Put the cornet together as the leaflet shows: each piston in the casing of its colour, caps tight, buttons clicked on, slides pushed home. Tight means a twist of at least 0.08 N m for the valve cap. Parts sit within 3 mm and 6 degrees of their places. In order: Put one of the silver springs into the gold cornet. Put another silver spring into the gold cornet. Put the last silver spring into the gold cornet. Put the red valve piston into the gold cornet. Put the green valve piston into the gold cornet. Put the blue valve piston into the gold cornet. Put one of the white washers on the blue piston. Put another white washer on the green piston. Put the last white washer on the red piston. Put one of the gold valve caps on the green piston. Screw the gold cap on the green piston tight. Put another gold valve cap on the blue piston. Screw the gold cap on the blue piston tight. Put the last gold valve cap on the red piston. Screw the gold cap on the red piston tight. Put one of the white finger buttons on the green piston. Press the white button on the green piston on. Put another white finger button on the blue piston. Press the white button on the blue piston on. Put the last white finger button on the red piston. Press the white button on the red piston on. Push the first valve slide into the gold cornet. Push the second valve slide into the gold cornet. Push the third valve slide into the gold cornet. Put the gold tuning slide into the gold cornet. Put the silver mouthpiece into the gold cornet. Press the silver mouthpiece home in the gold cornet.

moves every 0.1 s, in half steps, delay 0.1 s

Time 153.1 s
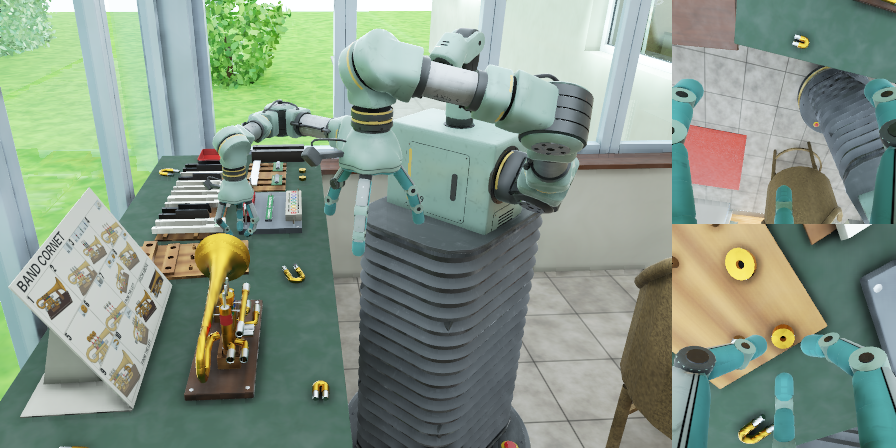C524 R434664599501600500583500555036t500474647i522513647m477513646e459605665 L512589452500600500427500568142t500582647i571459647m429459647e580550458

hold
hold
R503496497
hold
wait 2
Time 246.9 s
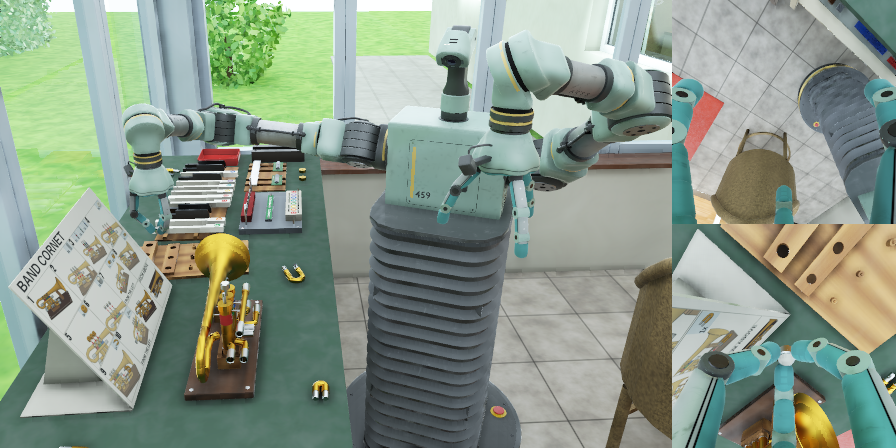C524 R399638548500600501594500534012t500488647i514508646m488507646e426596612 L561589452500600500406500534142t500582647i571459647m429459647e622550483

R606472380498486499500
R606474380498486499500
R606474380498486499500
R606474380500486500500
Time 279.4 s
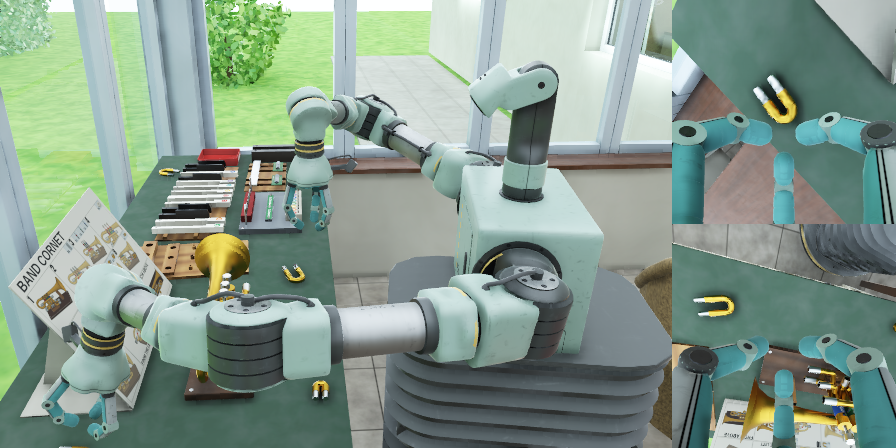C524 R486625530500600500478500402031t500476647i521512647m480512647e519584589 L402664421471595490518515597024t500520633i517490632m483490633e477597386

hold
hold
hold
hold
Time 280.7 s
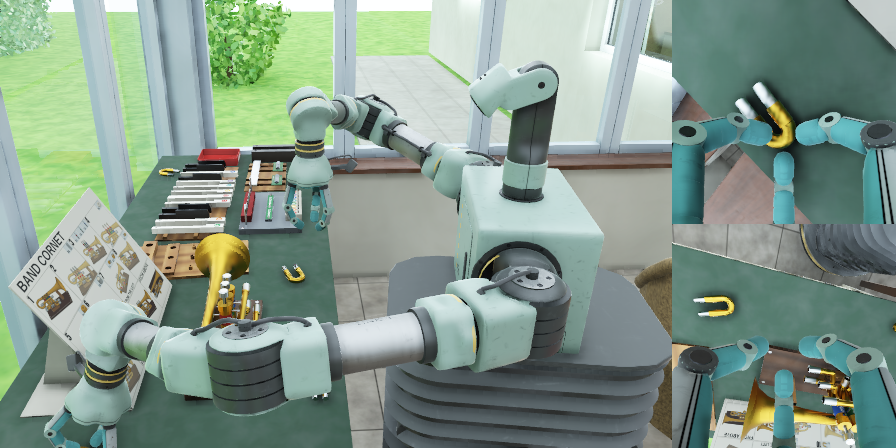C524 R486625530500600500478500402031t500476647i521512647m480512647e519584589 L401677420469595491520516597024t500520633i517490632m483490633e477605386

L503506500i496502500m504503500
Lt500496500i496502500m505503500
Lt500501500i496503500m500500499
Li495503499m500500499
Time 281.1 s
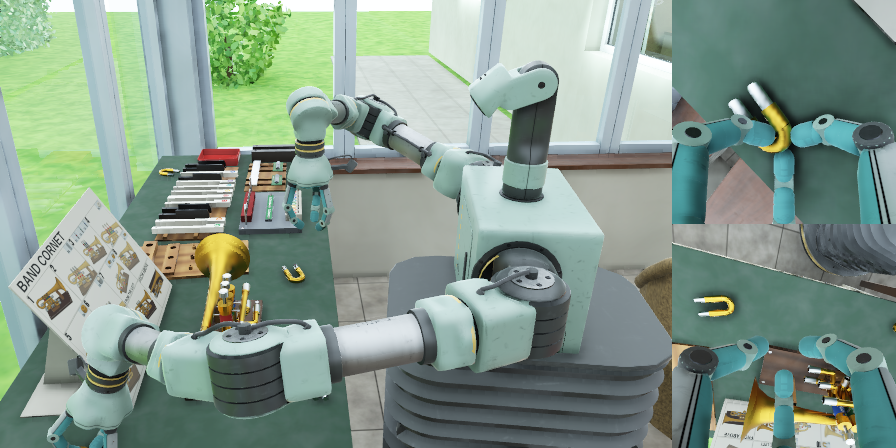C524 R486625530500600500478500402031t500476647i521512647m480512647e519584589 L401678420469595491520516597017t500515633i515491633m486492633e476606386

L501502498i495504499
Lt500497498i497502497m504502498
Lt500494497i495503495m507504496
Li494503495m508504496
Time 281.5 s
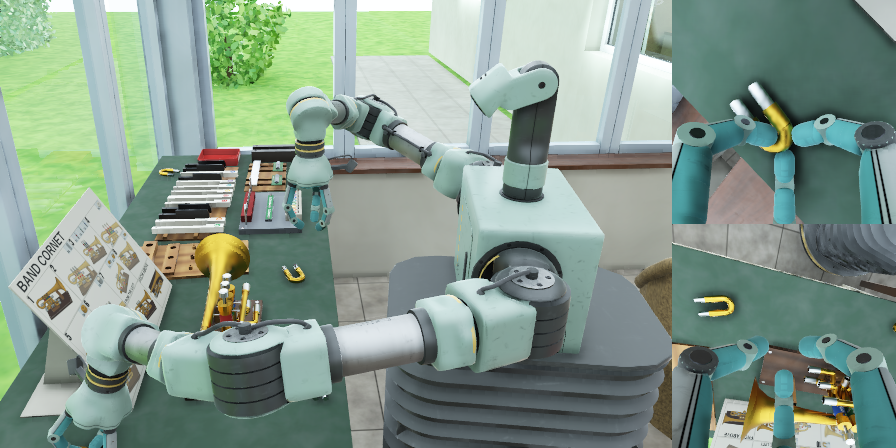C524 R486625530500600500478500402031t500476647i521512647m480512647e519584589 L401678420468594491520516597016t500516633i513492633m485492633e476606386

Li494504496
hold
hold
L510484501500504500500m507502496
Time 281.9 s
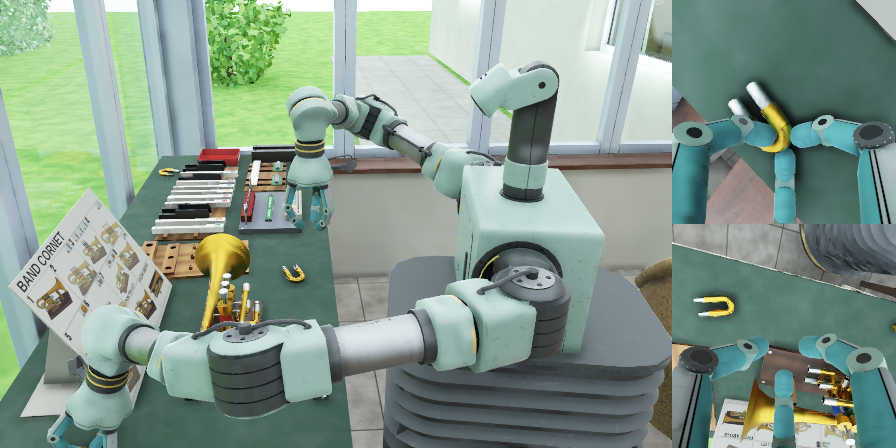C524 R486625530500600500478500402031t500476647i521512647m480512647e519584589 L401678420468594491520516597015t500515633i514491633m486493633e476606386

L523468504500512500500
L554456508500530503500
L589452514502550507500
L623452521503570508500
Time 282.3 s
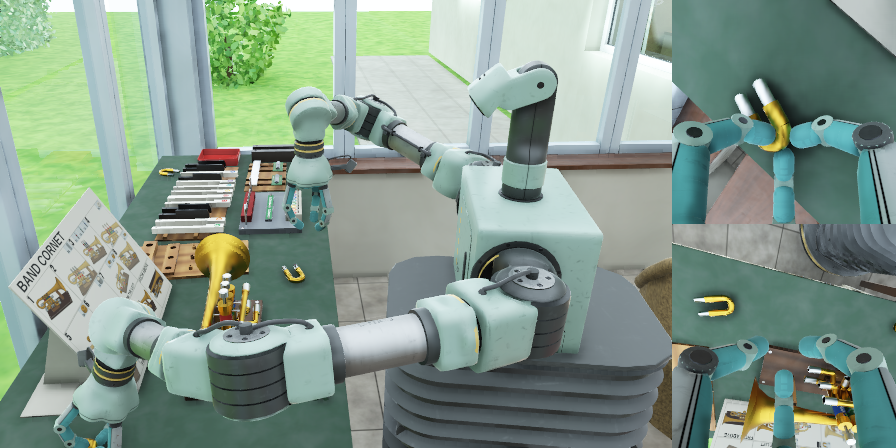C524 R486625530500600500478500402031t500476647i521512647m480512647e519584589 L405674421467594494529516594014t500514633i515492634m488493632e478603383

L645450526505582510500
L655448530505588510500
L659448531505592510500
L658448533506594508500
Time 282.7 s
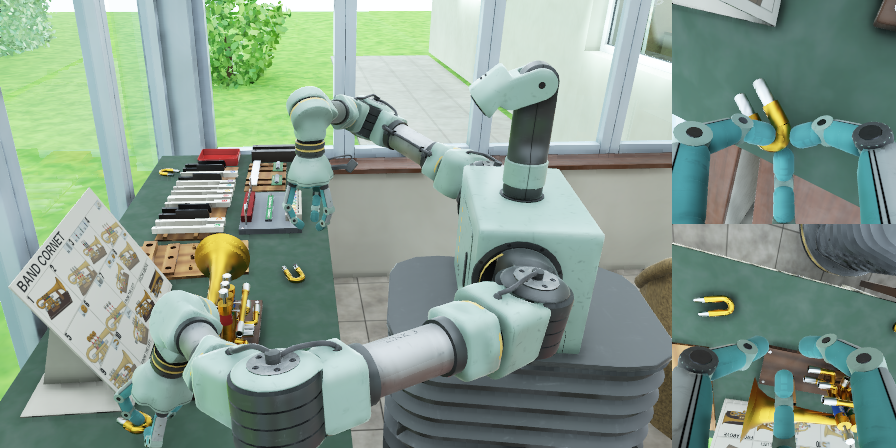C524 R486625530500600500478500402031t500476647i521512647m480512647e519584589 L428666426463592512567518572014t500514633i515492634m488493632e487598363

L654450534506596508500
L637458535505598510500
L616468541505596510500
L581488556503578508500
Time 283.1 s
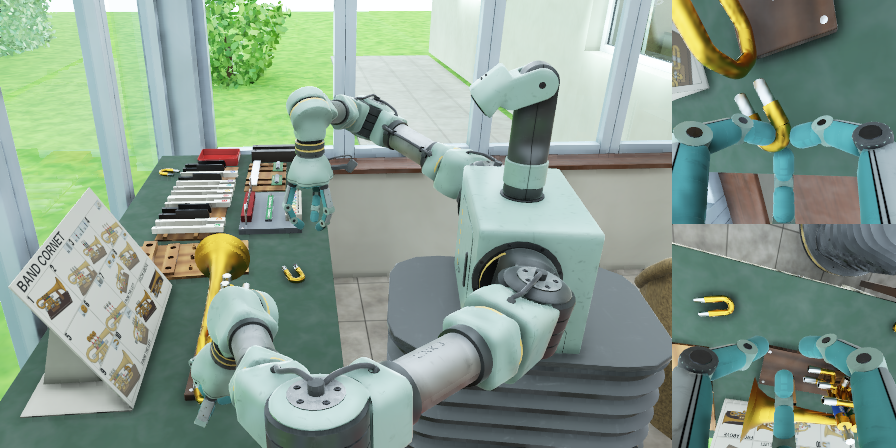C524 R486625530500600500478500402031t500476647i521512647m480512647e519584589 L453659432470589533594521528014t500514633i515492634m488493632e498595350

L547508571503552505500
L510524570502528501500
L485528556
L481520534
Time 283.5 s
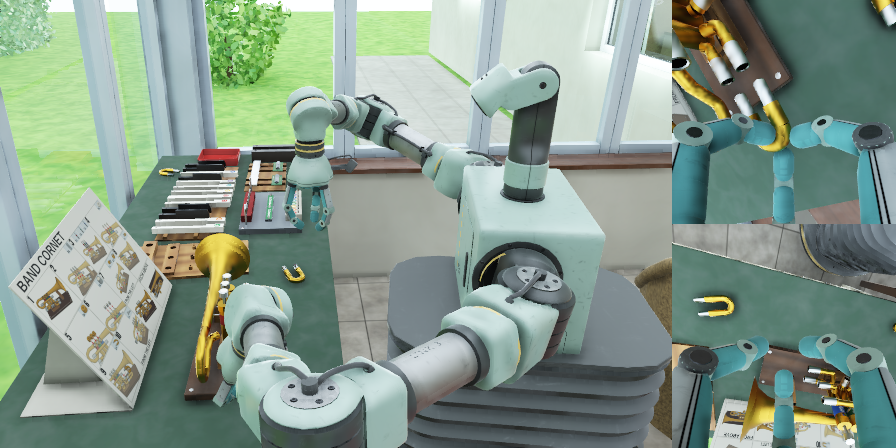C524 R486625530500600500478500402031t500476647i521512647m480512647e519584589 L460660442479588542597524500014t500514633i515492634m488493632e496596351

Lt500498499i493503496m504500499
L497500503
Lm504500498
hold
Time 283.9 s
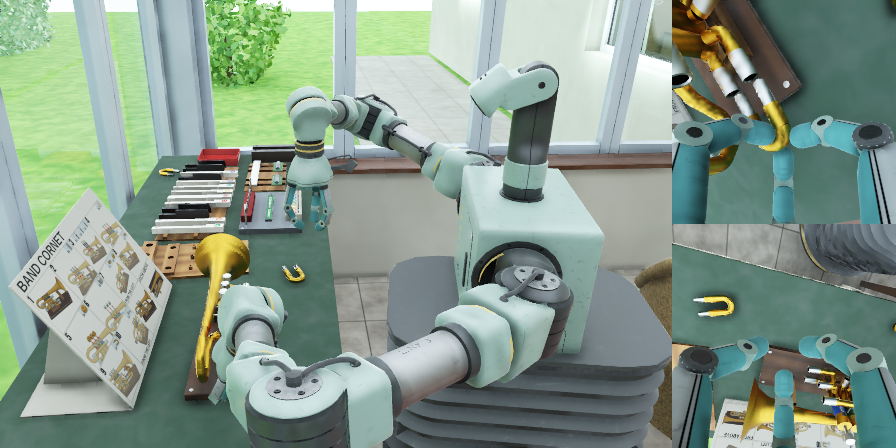C524 R486625530500600500478500402031t500476647i521512647m480512647e519584589 L458663445479588542597523499014t500514633i515492634m488492633e493597355

hold
hold
Li493503495m504501498
L500498500
hold
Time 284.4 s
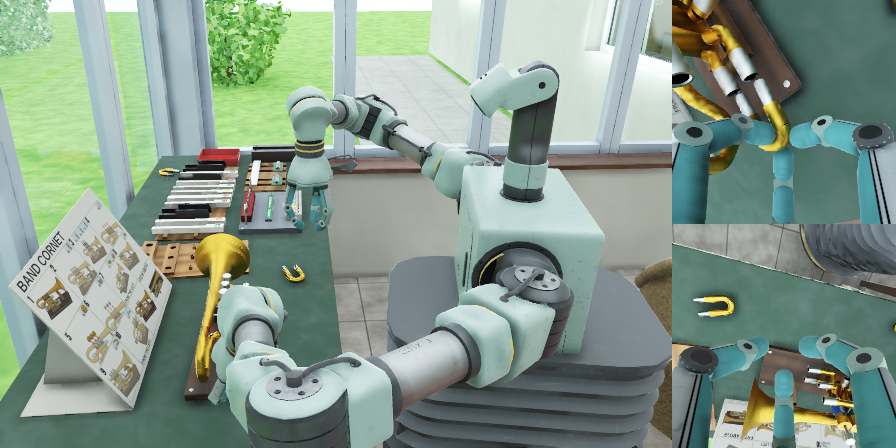C524 R486625530500600500478500402031t500476647i521512647m480512647e519584589 L458663445479588542597523499014t500514633i515492634m488492632e493597355

Li492503495m505501498
hold
hold
L502498501502498501500m505501497
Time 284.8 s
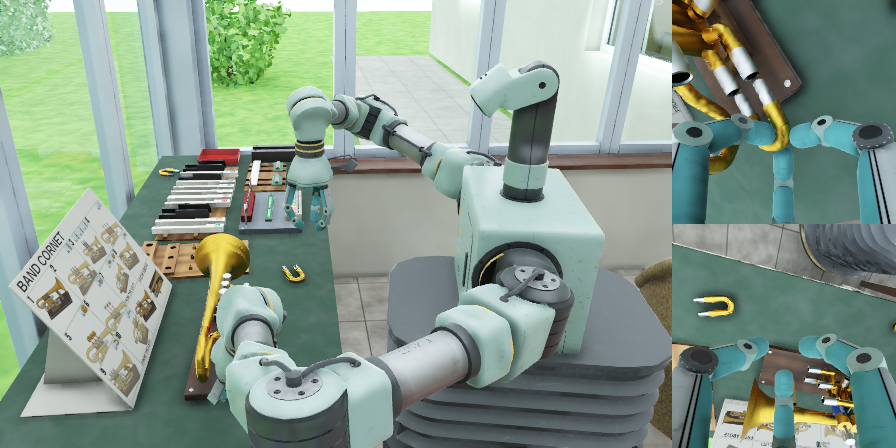C524 R486625530500600500478500402031t500476647i521512647m480512647e519584589 L457663445479588542597523499014t500514633i515492634m488492633e493597355

L502498504502494501500
L502498504502492501500
L502498504502492501500i491504494
L500498506t500497498m506501497
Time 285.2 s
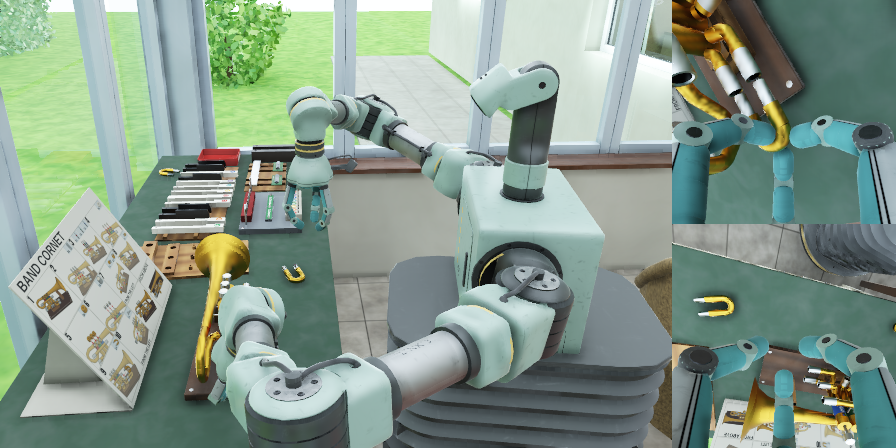C524 R486625530500600500478500402031t500476647i521512647m480512647e519584589 L457663446478588542597524501014t500514633i515492634m488492633e493598355

L501498508
L499498513
L499498513t500498499i493503496m504501498
Lt500499500i498501499m502500499
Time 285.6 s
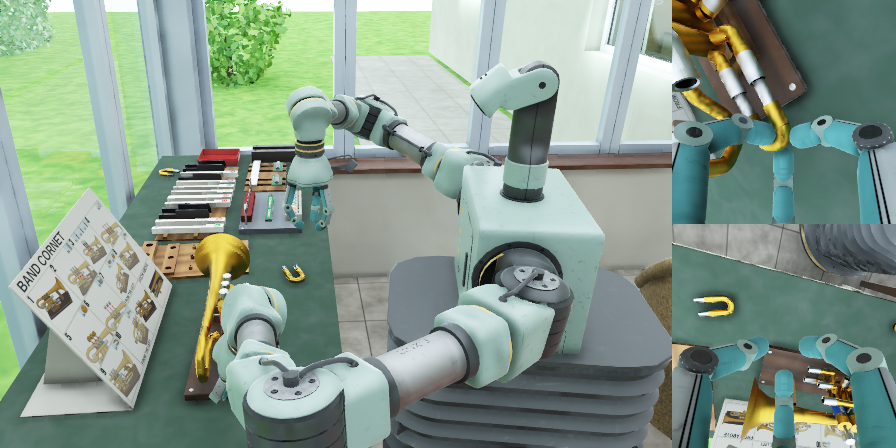C524 R486625530500600500478500402031t500476647i521512647m480512647e519584589 L457663447477588542597524504014t500514633i515492634m488492633e492598356

L502498507t500499500i500500501m501500500
hold
hold
hold
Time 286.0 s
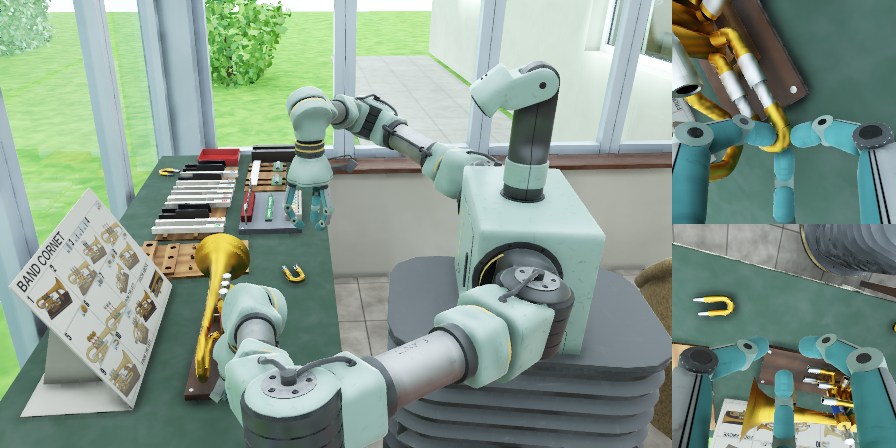C524 R486625530500600500478500402031t500476647i521512647m480512647e519584589 L457663448477588542597524504015t500515633i514492633m486493633e491598357

L499496507
L499496510
L499496513i501500500m503500499
L498496514t500498499
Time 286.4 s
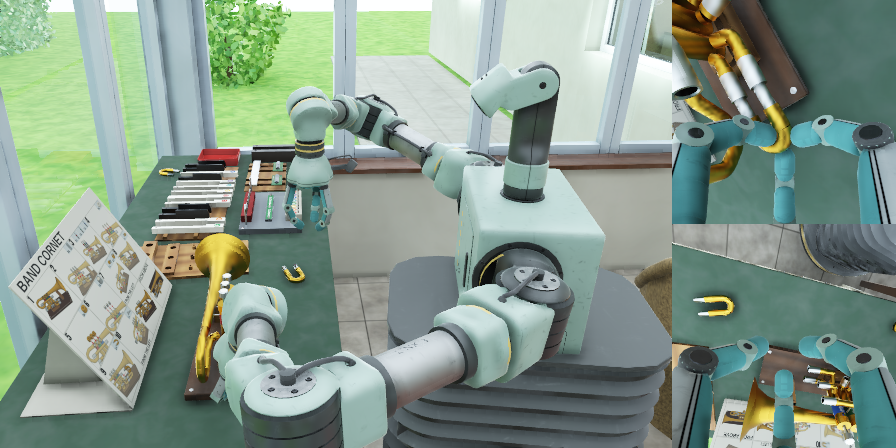C524 R486625530500600500478500402031t500476647i521512647m480512647e519584589 L457663448477588542597524504015t500515633i513492634m486493633e491598357

L497494516i502500500m505500498
L497494519t500497498i502500501
Lm507499498
hold
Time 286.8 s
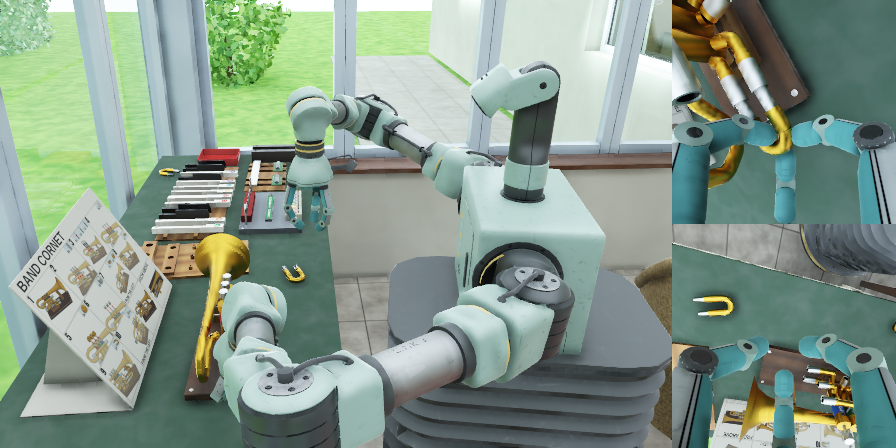C524 R486625529500600500478500402031t500476647i521512647m480512647e519584589 L457664449477588542597524504017t500515634i514492633m485493633e490598358

Lt500496498m508499498
Lt500496497m509499497
Lt500495497m510499497
hold
L497492513m511499496
L497490516t500494497m512499496
L497490519i500500501
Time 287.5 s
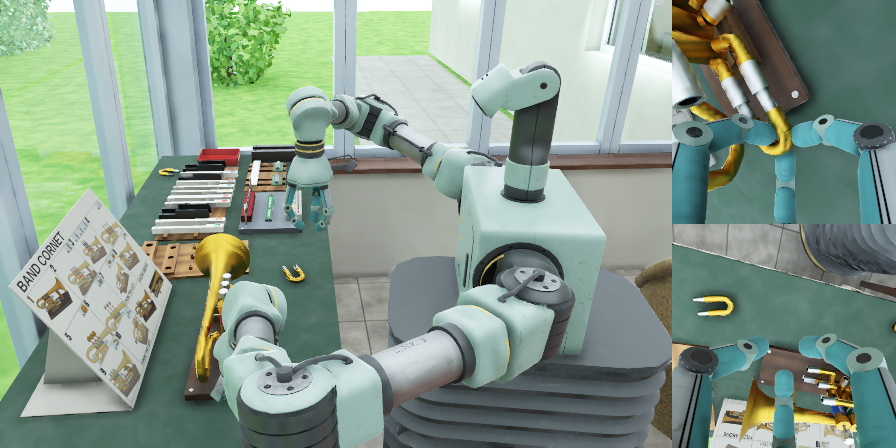C524 R486625529500600500478500402031t500476647i521512647m480512647e519584589 L457664449477588542597523504017t500515633i515492634m484493634e490598359

L496488523t500494496m513499495
L496488523
Lt500494496m514500494
Lm515500494
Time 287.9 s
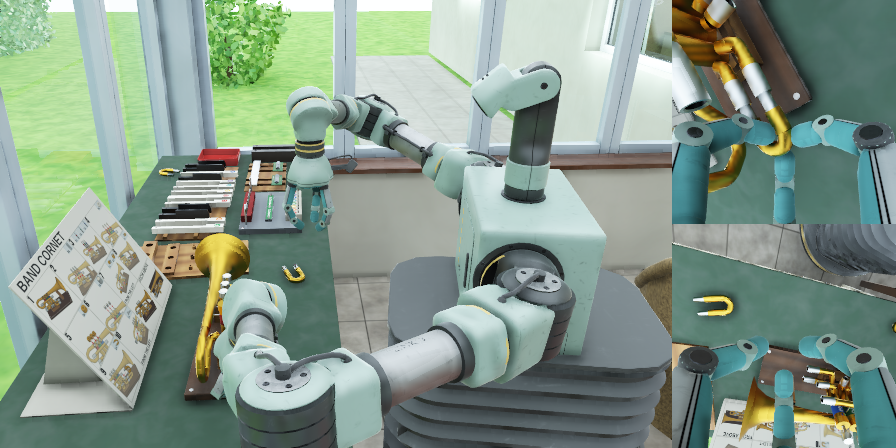C524 R486625529500600500478500402031t500476647i521512647m480512647e519584589 L457663450477588542597523505017t500515633i515492634m485492633e489598359

Lt500493496
Lm515500494
Lm516500494
hold
L494494519t500493496i500501500m517501494
L493496517t500492495m517501493
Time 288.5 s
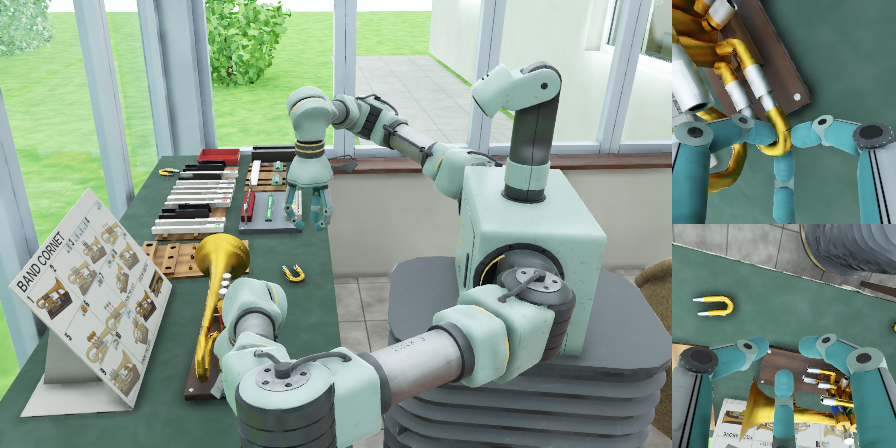C524 R486625529500600500478500402031t500476647i521512647m480512647e519584589 L457663450477588542597523505017t500515633i515492634m485492633e489598360

L491498519m518501493
Li499500499
L494496519m518501492
L500496518m518501492
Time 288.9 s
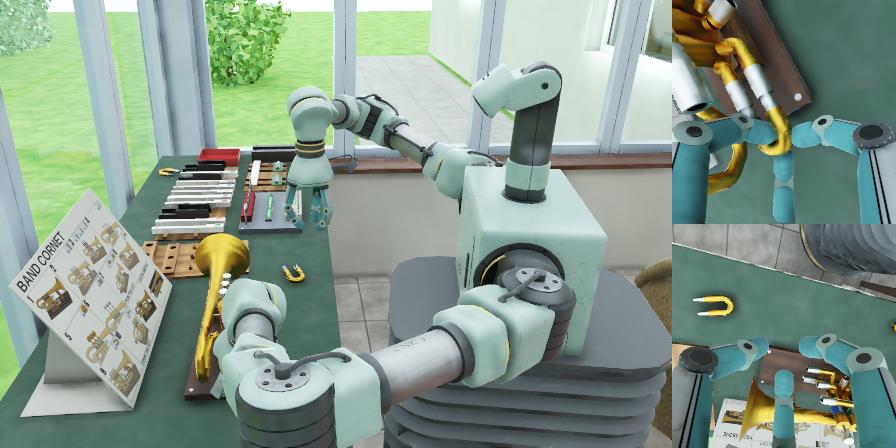C524 R486625529500600500478500402031t500476647i521512647m480512647e519584589 L457663450477588542597523505016t500515633i515492634m486492633e489598360

L504496520m519502492
L507494519t500491495i498500500m519502491
L505494518
hold
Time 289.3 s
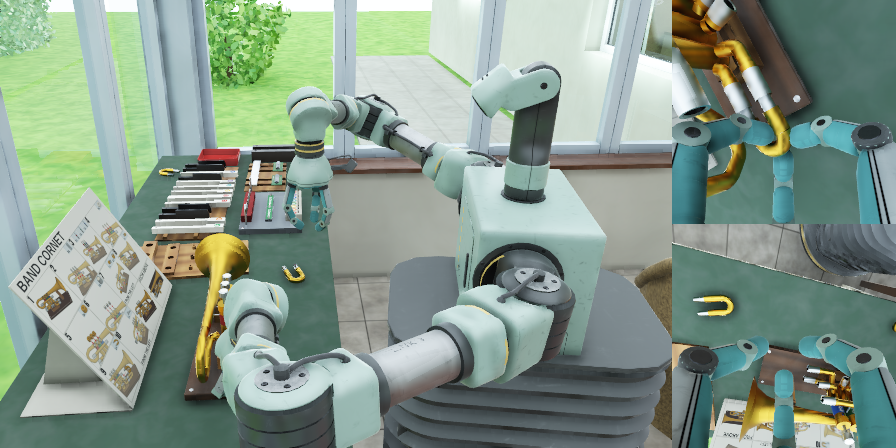C524 R486625529500600500478500402031t500476647i521512647m480512647e519584589 L457663451477588542597524505016t500513633i515490634m486491633e489598360

L498494514t500493495m519503490
L495494514i497503499m519504490
L492494515t500494496
Li496503499m519505490
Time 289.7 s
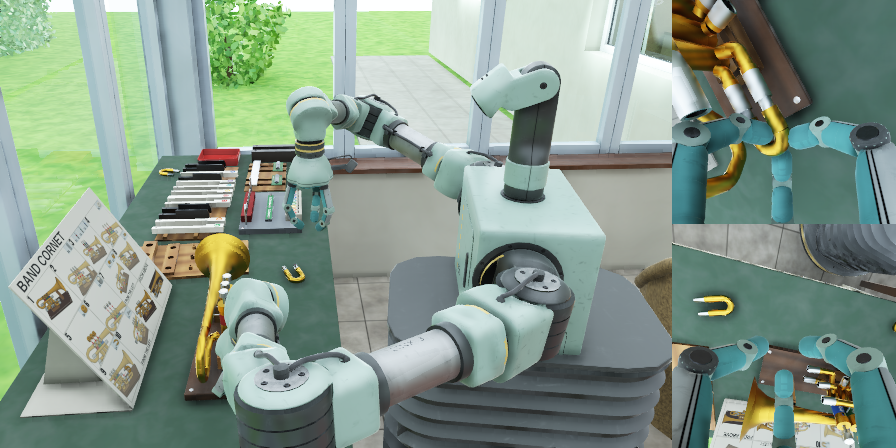C524 R486625529500600500478500402031t500476647i521512647m480512647e519584589 L457663451477588542597524505015t500512632i516490634m487490633e489598360

L495496514t500495496i496503499
Li495503499m519505490
Lm519505489
L498496514
L500498516i494502498
L501498520
L503500524m519505488
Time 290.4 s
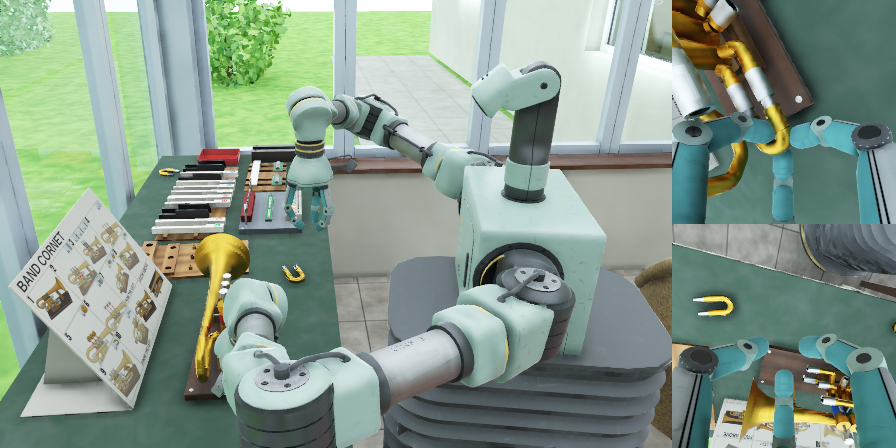C524 R486625529500600500478500402031t500476647i521512647m480512647e519584589 L457663451476588542597524505015t500513633i516492634m487492633e489598360

L503500527i493502497
L502500525
L499500523
L494498519i493503498
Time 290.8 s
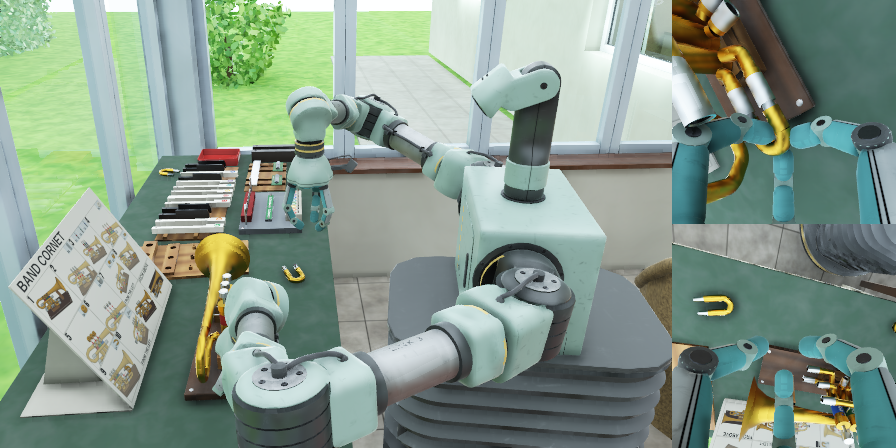C524 R486625529500600500478500402031t500476647i521512647m480512647e519584589 L457663452476587542597524505015t500513632i516491634m487492633e488599361

L491498516t500495496m519505488
L490498518m519505487
L491500516
L494500516t500493496i492501498m520504487
